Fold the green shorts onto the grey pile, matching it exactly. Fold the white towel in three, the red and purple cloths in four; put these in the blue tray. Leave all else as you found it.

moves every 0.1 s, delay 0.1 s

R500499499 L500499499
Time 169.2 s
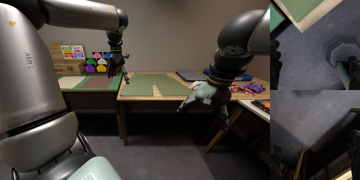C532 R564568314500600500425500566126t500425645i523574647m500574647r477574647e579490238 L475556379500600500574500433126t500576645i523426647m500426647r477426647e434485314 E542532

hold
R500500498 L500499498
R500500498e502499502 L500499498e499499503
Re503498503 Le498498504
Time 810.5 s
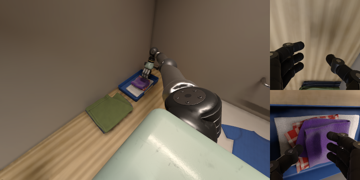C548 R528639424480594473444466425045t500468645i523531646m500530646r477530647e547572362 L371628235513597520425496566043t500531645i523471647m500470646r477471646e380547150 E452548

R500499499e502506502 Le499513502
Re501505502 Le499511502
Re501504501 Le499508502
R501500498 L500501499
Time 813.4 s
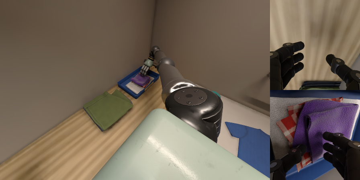C548 R522639431462587467449451430031t500475645i523523647m500523647r477523646e543572362 L371620235513597520425496567043t500531645i523471647m500470646r477471646e380544150 E452548

R500505497
R500505497e497506499
R500503498501500500500e497507499
R500501498e498505499
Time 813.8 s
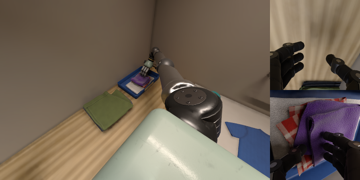C548 R522641431462587468449451429031t500475645i523523647m500523647r477523646e543573362 L371620235513597520425496567043t500531645i523471647m500470646r477471646e380544150 E452548

hold
hold
hold
R499497497499500500500t500497500i500503500m500503500r500503500
R498496496499499499500t500494500i500506500m500506500r500506500
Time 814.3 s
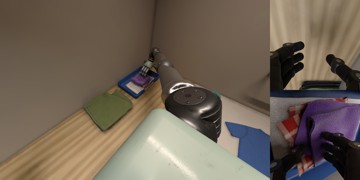C548 R522641430462587468449451430031t500475645i523524647m500524647r477524646e543574362 L371620235513597520425496567043t500531645i523471647m500470646r477471646e380544150 E452548

R497496495499499499500t500491500i500509500m500509500r500509500
R496497494499500499500
R497497495499500499500i500505499
R497497495498499499500
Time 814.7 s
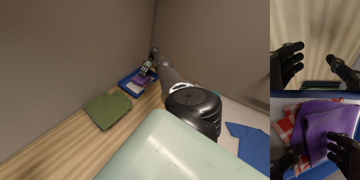C548 R521640429464587466448451430048t500467645i523532647m500532647r477532647e542574362 L371620235513597520425496567043t500531645i523471647m500470646r477471646e380544150 E452548

R497496494
R497496495499500499500
R499497496
hold
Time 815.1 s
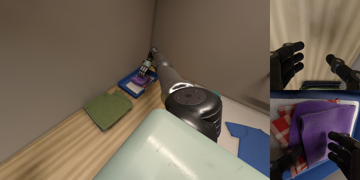C548 R520639428465587464448450431049t500466645i523533646m500533647r477533647e541574362 L371620235513597520425496567043t500531645i523471647m500470646r477471646e380544150 E452548

hold
hold
R500500498
R500501498
R499502497
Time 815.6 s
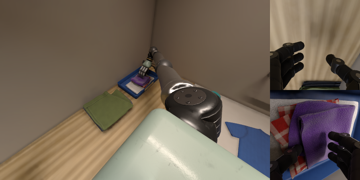C548 R520639428465586464448450431049t500466645i523533646m500533647r477533647e541574362 L371620235513597520425496567043t500531645i523471647m500470646r477471646e380544150 E452548

R499502497500499500500
R499502498
R500503498
R499502497
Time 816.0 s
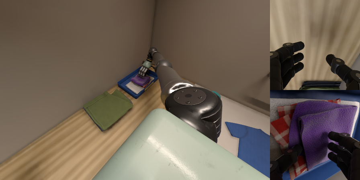C548 R519641428465586463449450430049t500466645i523533646m500533647r477533647e541574362 L371620235513597520425496567043t500531645i523471647m500470646r477471646e380544150 E452548

R499500496t500499500
R498499495
R498499494e497507498
R498499494
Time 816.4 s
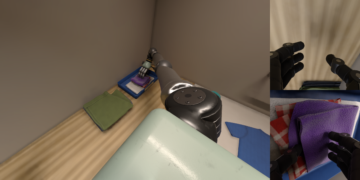C548 R519641427466587464449450430050t500465645i523533646m500533647r477533647e540576361 L371620235513597520425496567043t500531645i523471647m500470646r477471646e380544150 E452548

R497499495
R498499496
hold
R500499497
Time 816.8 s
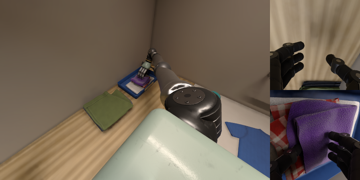C548 R518642426466587464449450430050t500465645i523533646m500533647r477533647e540577361 L371620235513597520425496567043t500531645i523471647m500470646r477471646e380544150 E452548

hold
hold
R500499497
R499498496t500501500
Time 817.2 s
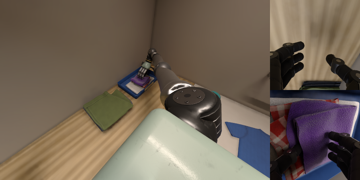C548 R518642425466587464449450430050t500465645i523533646m500533647r477533647e540578361 L371620235513597520425496567043t500531645i523471647m500470646r477471646e380544150 E452548

R498497495
R498497495e500500500
R497497495500501500500e503496501
R497496494e505494502
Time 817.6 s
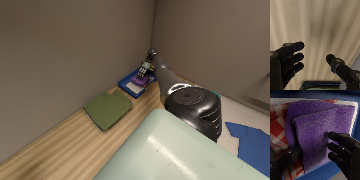C548 R517641424466587464448450430050t500465645i523533646m500533647r477533647e540577361 L371620235513597520425496567043t500531645i523471647m500470646r477471646e380544150 E452548

R497496494e504495501
R498496495
R497496495
R497497494
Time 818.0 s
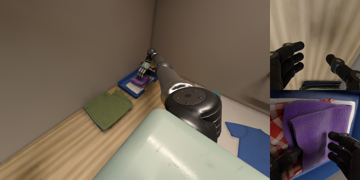C548 R516640423465587464448450431050t500465645i523533646m500533647r477533647e542576361 L371620235513597520425496567043t500531645i523471647m500470646r477471646e380544150 E452548

R498497495
hold
hold
hold
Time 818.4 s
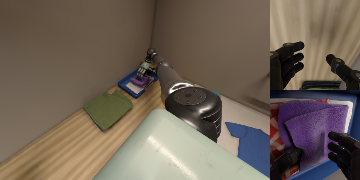C548 R515639422465587464448450431050t500465645i523533646m500533647r477533647e542576361 L371620235513597520425496567043t500531645i523471647m500470646r477471646e380544150 E452548

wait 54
R500499498502499498500
R499500497504499495500
R498500497505500494500
R498500497505500495500
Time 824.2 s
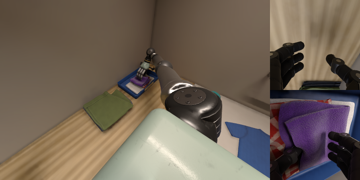C548 R514640422470589467446455428050t500465645i523533646m500533647r477533647e541575361 L371620235513597520425496567043t500531645i523471647m500470646r477471646e380544150 E452548

R499500497505500495500
R500500497505500495500
R500500498504500496500
R500500498503500497500
